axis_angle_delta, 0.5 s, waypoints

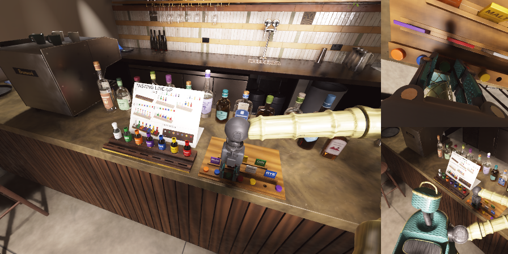R 523 -303 46, -1 0 -100, -57 -82 1, 40. Base. Head -16 36. Camera 135 -25 616, 78 -22 -59, -27 -96 0

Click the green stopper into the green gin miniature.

position: 0.0 0.0 -0.4; rotation: 0.15 -0.99 0.06 0.1; gripper: 1.2
base: 0.0 0.0 0.0
